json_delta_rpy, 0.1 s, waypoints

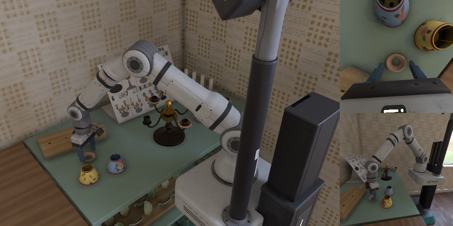R 586 315 33, 1 1 -100, -47 88 0, 71. Base. Camera -419 694 928, 64 -53 -56, -64 -77 -1

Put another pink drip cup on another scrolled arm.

{"arm": {"position": {"x": 0.0, "y": 0.0, "z": -18.0}, "rotation": {"roll": -0.1, "pitch": 0.3, "yaw": -0.1}}, "base": {"forward": 0.7, "left": 0.0, "turn_left": 0.0}}
